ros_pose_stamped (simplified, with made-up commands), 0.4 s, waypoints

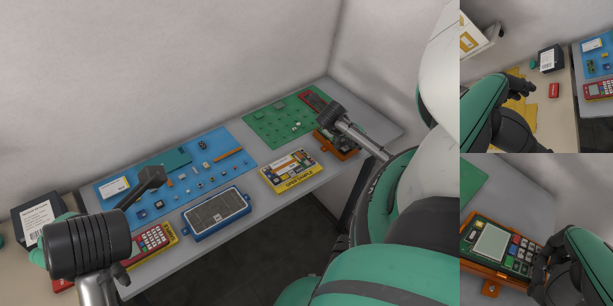R 228 -435 27, 1 -2 -100, -54 -84 1, 0, tips 17 40 104, 20 51 105, 6 44 71, -10 40 63, -21 39 57. L 413 276 340, 0 0 -100, -100 0 0, 96, tips 15 12 123, 21 -106 124, 4 -106 125, -12 -107 122, -28 -104 102. Base. Camera 116 328 812, 39 -53 -75, -83 -56 -3
right_pose: {position: {x: 0.2282, y: -0.4349, z: 0.0274}, orientation: {x: 0.960, y: -0.281, z: 0.008, w: 0.006}}
right_gripper: {position: 0.0000}
right_thumb: {thumb_x: 0.0170, thumb_y: 0.0400, thumb_z: 0.1037}
right_index: {index_x: 0.0196, index_y: 0.0512, index_z: 0.1048}
right_middle: {middle_x: 0.0062, middle_y: 0.0437, middle_z: 0.0711}
right_ring: {ring_x: -0.0096, ring_y: 0.0402, ring_z: 0.0630}
right_little: {little_x: -0.0206, little_y: 0.0391, little_z: 0.0566}
left_pose: {position: {x: 0.4134, y: 0.2764, z: 0.3398}, orientation: {x: 0.707, y: -0.707, z: 0.001, w: 0.001}}
left_gripper: {position: 0.0960}
left_thumb: {thumb_x: 0.0151, thumb_y: 0.0120, thumb_z: 0.1231}
left_index: {index_x: 0.0211, index_y: -0.1057, index_z: 0.1242}
left_middle: {middle_x: 0.0040, middle_y: -0.1062, middle_z: 0.1253}
left_ring: {ring_x: -0.0125, ring_y: -0.1069, ring_z: 0.1215}
left_little: {little_x: -0.0281, little_y: -0.1044, little_z: 0.1022}
base: {forward: 0.0000, left: 0.0000, turn_left: 0.000}

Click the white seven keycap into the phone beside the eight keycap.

right_pose: {position: {x: 0.2559, y: -0.4404, z: 0.0374}, orientation: {x: 0.960, y: -0.281, z: 0.000, w: 0.000}}
right_gripper: {position: 0.0077}
right_thumb: {thumb_x: 0.0172, thumb_y: 0.0309, thumb_z: 0.1061}
right_index: {index_x: 0.0175, index_y: 0.0632, index_z: 0.1073}
right_middle: {middle_x: 0.0062, middle_y: 0.0437, middle_z: 0.0727}
right_ring: {ring_x: -0.0096, ring_y: 0.0402, ring_z: 0.0645}
right_little: {little_x: -0.0208, little_y: 0.0392, little_z: 0.0591}
left_pose: {position: {x: 0.4150, y: 0.2736, z: 0.3402}, orientation: {x: 0.707, y: -0.707, z: 0.000, w: 0.000}}
base: {forward: -0.0002, left: 0.0004, turn_left: 0.000}
